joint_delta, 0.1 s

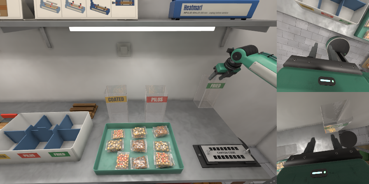R joints 89 69 -73 79 77 -76 18, 693 -592 1110, 50 -7 -86, -14 -99 0, 56. L joints 134 102 -100 133 102 -113 35, 328 470 1126, 15 0 -99, 2 -100 0, 36. Torso joints 629. Base. Head -9 34. Camera 140 -14 1439, 81 -12 -57, -15 -99 0

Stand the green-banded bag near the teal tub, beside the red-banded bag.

R497500503484499507486500 L499501499500499501499500 T501 B500500500
